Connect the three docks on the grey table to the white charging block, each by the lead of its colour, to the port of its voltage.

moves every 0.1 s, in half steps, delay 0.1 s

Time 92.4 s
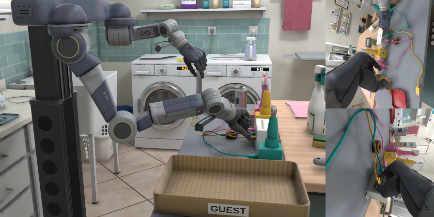C515 R576615575571570490513501599002t517538623i515565625m506545563r490543556l478542551e465594544 L536574656534591525441500581015t515475624i515431626m506457574r490459566l479461559e451536720

Rt501518493i504477492 L496504500502496498500
Rt500506498i501492498 L496512504504492498500
Rt500499500i500501500 L495526509508484495500
R496496498t500498500i500502500 L493538515509476493500e502516496
R492488497t500497500i500503500 L492546517511472493500e505534493
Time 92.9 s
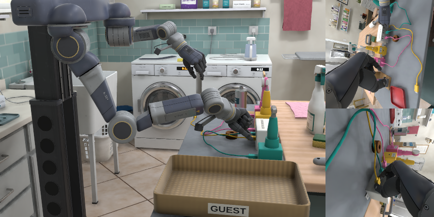C515 R576615575571570490513501599004t517537623i515567626m506545563r490543556l478542551e465594544 L536577657534589530436498577015t515475624i515431626m506457574r490459566l479461559e450538719

R485474493t500496500i500503500 L494550517513470493500
R470454485t500497500 L496552517515470490500
R455440474500502502500t500495500m500499502r500499502l500499501 L496552517515468490500
R440438460502510504500t499495501i500498500m500499506r500499504l500499504 L494550517515468490500e522560480
R432442447505520506500t499495501m500498507l500499503 L495552515515468490500e535536488
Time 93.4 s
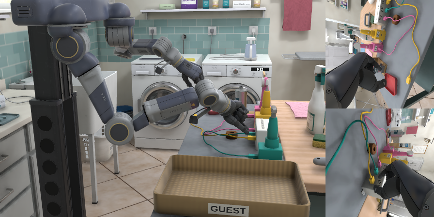C515 R569606572570570489514501599011t517532623i515571626m506545563r490542556l478541551e462595543 L534591663528583549417496555015t515475624i515431626m506457574r490459566l479461559e453552716

R428450441507526509500t499496501m500499507r500499506l501499505 L497552514515468490500e555518490
R427456437507532511500m500500505 L499552514515470490500e553526485
R427460435507534511500t499498500r500499505l500500503 L499550510513472491500e538544474
R427464433507534511500r500500502l500500502 L497546506511474493500e527550471
R427466431507534511500m500501502r500500502 L496538502508482495500
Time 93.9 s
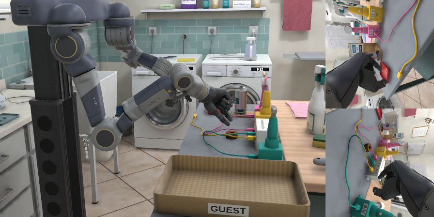C515 R550593556561576477538497593015t516526624i515569626m507543573r490541564l478540557e452599542 L534606668518573566404498529015t515475624i515431626m506457574r490459566l479461559e463562711

R426468429507534509500 L498528500506492497500
R426472427507534511500l501500501 L498514500
R426474427509534511500
R428476427509534511500l501499501
R428478427507532511500
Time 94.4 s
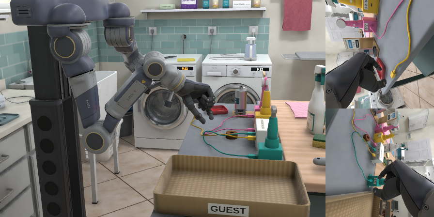C515 R530585536545583467565495576016t515525624i515569626m507544574r490541566l479540559e446601541 L533612669514570570402499520015t515475624i515431626m506457574r490459566l479461559e466567708

R428478425507532511500
R428478425507534511500
R433482431507532509500
R439486438505528510500e525492489
R455488454505520508500e525492487
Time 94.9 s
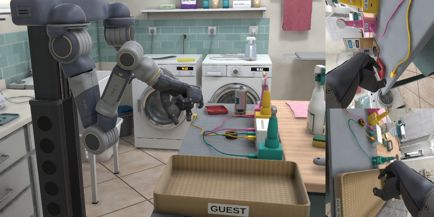C515 R510580517526589462585498553016t515525624i515569626m507544574r490540566l479539560e448600539 L533612668514570570402499520015t515475624i515431626m506457574r490459566l479461559e466567708

R473492473503512506500e510496479
R486496485e500498482
R495500494500502500500e499500492 L498498500500498498500
R498500498e500500498
L498500500500500500500
